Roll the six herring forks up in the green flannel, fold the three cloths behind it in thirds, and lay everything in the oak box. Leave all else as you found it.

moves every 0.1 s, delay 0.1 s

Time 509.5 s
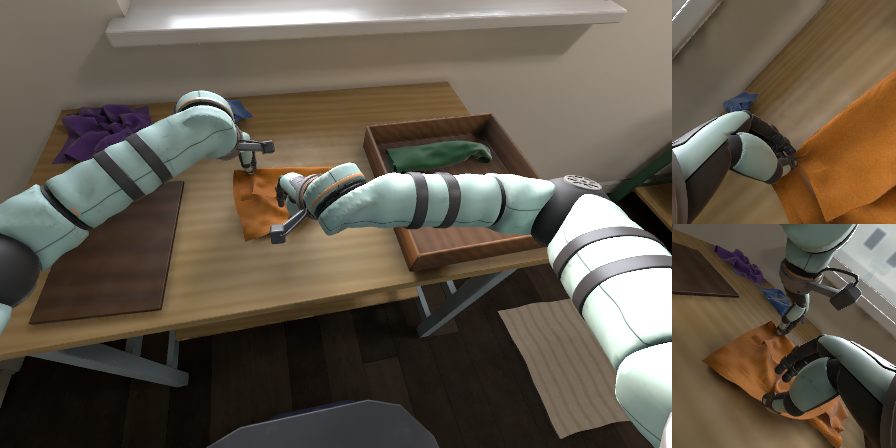C557 R485609328480598505461488591025t513520605i518559605m503558606e579572303 L463617357509599493514492401000t513463602i518452604m504454603e415572278

R526491534497512495500
R527494537497512495500
R524496535496511496500
R522499533496510497500
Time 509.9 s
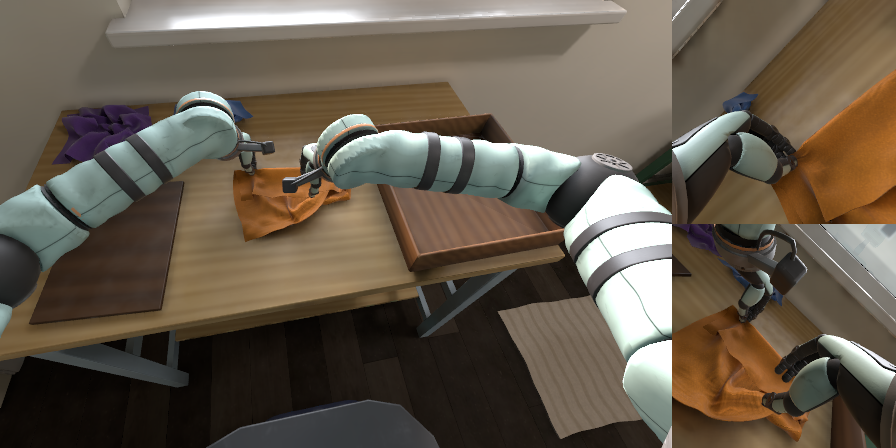C557 R496606342487599501476496597026t513520605i518559605m503558606e581565305 L463617357509599493514492401000t513463602i518452604m504454603e415572278

R520501532496509497500
R519502530496508497500
R515503524496507498500
R510503517497505499500
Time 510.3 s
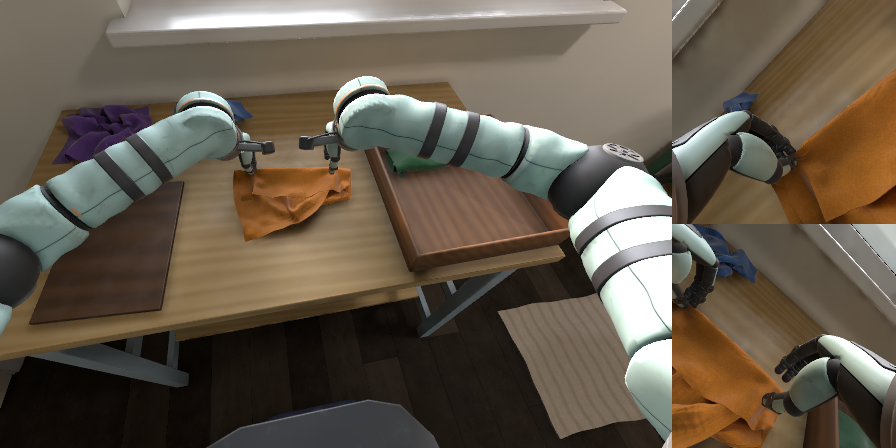C557 R505606357491599495490504599026t513520605i518559605m503558606e581563305 L463617357509599493514492401000t513463602i518452604m504454603e415572278

R505501509
R502499502
hold
hold
